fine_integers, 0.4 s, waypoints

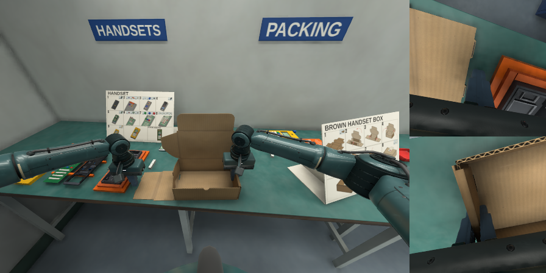R 492 -111 43, 1 1 -100, -4 100 1, 9. L 474 311 12, 1 1 -100, -5 100 1, 0. Base. Camera 116 3 504, 82 2 -57, 3 -100 0
49150,-11089,4257,-619,31275,85,885,47421,31087,1212,-717,31326,178,0,0,0,0

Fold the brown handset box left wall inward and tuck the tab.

49174,-11280,3858,-506,31412,48,33,47473,29799,1624,-758,31321,-660,0,-6,-12,-2
